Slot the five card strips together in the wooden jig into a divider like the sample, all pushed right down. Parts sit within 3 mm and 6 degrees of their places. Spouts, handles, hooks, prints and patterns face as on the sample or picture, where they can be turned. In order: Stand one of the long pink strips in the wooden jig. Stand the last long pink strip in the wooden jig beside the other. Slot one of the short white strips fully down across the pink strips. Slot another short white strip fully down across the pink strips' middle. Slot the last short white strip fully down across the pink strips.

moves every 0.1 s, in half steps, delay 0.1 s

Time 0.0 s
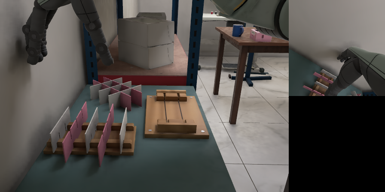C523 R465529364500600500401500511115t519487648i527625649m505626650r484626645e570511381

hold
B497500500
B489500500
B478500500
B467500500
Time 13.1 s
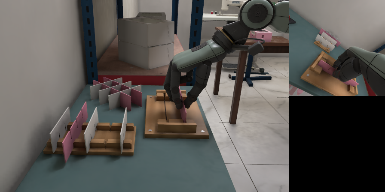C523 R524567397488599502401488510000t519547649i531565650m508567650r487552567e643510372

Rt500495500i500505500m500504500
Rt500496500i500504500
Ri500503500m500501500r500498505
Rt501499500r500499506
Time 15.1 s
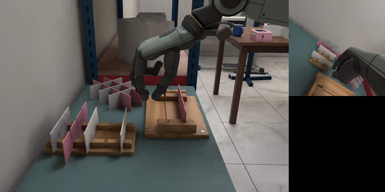C523 R500557386485599502401485508005t519544649i531568650m508568650r487549579e624510376

R411500457498496505500
R411500457500496504500
R413500458500498504500
R421504461500498504500
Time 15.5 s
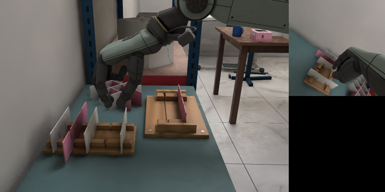C523 R480557377483599501402483506006t519544648i531569650m508569650r487549579e606507376

R430506465500498504500
R445506474500498504500
R461506482
R479506492499500503500
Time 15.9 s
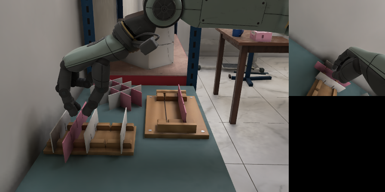C523 R464558369481598501402481504006t519544648i531569650m508569650r487549579e591501374

R492502497
hold
hold
hold
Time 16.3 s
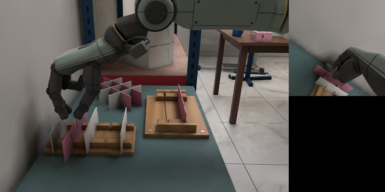C523 R461558367480598501402480504006t519544648i531569650m508569650r487549579e588500373

hold
R501508502
R501514502
R501522502501500502500
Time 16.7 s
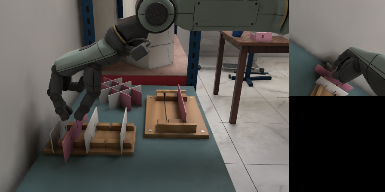C523 R462560368480598501402480504006t519544648i531569650m508569650r487549579e588500374

R499526503
R501528502
R500522500
R502516499
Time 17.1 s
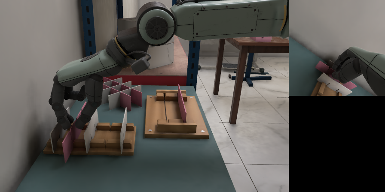C523 R462565368479598501402479504006t519544648i531569650m508569650r487549579e588500374

R502510499
R500504500
hold
hold
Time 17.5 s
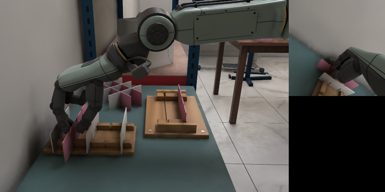C523 R462567368479598501402479504006t519544648i531569650m508569650r487549579e588500374

hold
Rt500503500i500497500m500497500
Rt500504500i500495500m500495500
Rt500504500m500495500
Rt500504500i500495500m500495500
R500496500t501504499i500498499m500498499
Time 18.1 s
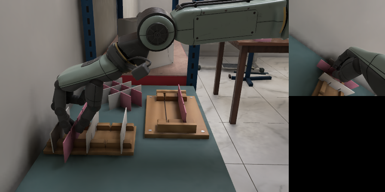C523 R462567368479598501402479504000t519546649i531565650m508565650r487549579e587500374

R500488500t501511496i499496498m499496497r500500497
R505470502t502518492i498493496m499493495r500500496
R515446509t502518493
R533438520501500497500i498491497m500491496r500500497
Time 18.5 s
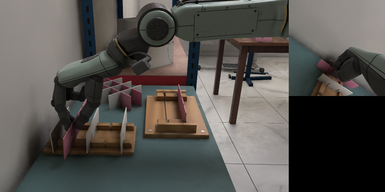C523 R462564368479598501402479504000t519548648i531564650m508564650r487549577e589500374

R556444532t502517494r500500497
R573464542502500495500r500500497
R583482549502500495500r500501497
R586494551502500495500r500501497
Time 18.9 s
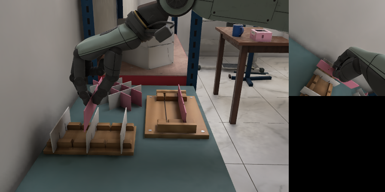C523 R474552375481598502402481504000t519548648i531563650m509564649r487549573e600505376

R586500551504500494500
R586504551503500492500r500501497
R586510551503500492500
R582514547504500494500
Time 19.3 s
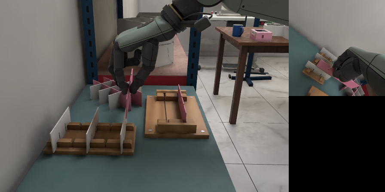C523 R493551386484599504401484504000t519548648i531563650m509564649r487550570e617509377

R576520543r499502498
R562522536502502495500
R545518528
R528512518
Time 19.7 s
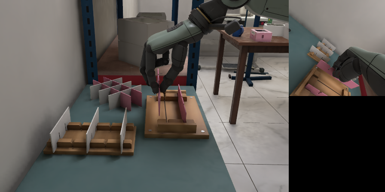C523 R510555395487599505401487504000t519548648i531563650m509564649r486552567e630511376

R515510509501500497500
hold
R501500502
hold
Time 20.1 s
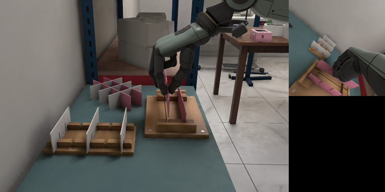C523 R514557398489599506401489504000t519548648i531563650m509564649r486552567e633511375

R500500500
hold
R500502500
R498508501503500501500
R497512499
R499512498
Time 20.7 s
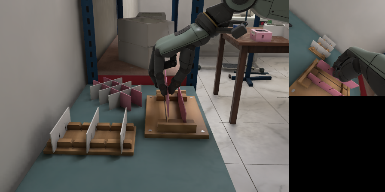C523 R514558398489599507401488504000t519548648i531563650m509564649r486552567e633511375

R500514500
R501514502
R500514500
R500512496
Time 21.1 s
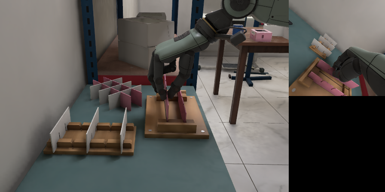C523 R513561398489599507401488504000t519548648i531563650m509564649r486552567e633511375

R500512496
R500512500496500502500
R500512504494500501500
R500514504492500501500
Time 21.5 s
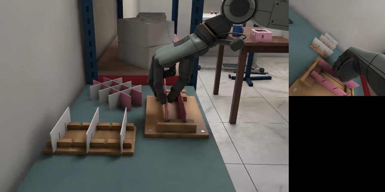C523 R513564397488599506401488504000t519548648i531563650m509564649r486552567e633511375

R500512504492500501500
R502510504
R501506502497500499500
hold
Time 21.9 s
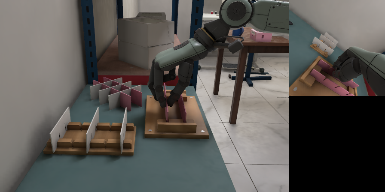C523 R514567398488599501401488505000t519548648i531563650m509564649r486552567e633511376

hold
Rt502514495i499494497m499494497
Rt501505499i500498499m499498499
Rt500499500i500501500m500501500
hold
Rt500499500i499501500
Ri500501500m500501500
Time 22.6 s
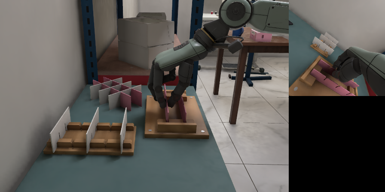C523 R514567398488599500401488505000t519546648i531565650m509565650r486552567e633511376

Rt500497500i500503500m500503500
Rt500495500i500504500m500505500
Rr500500501
R498500501t500498500i500503500m500503500r500498505
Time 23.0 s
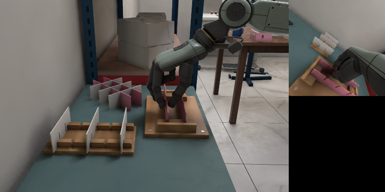C523 R514567398488599500401488505007t519542648i531568650m509569650r486552567e633511376

Rr501496508
Rr501497508
Rm499500500r500499507
Rr500500505
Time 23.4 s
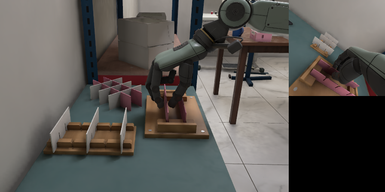C523 R513567398488599500401488505010t519541648i531570650m509571650r487549576e632511376

hold
R500498500
R500492500r500500501
R500482500
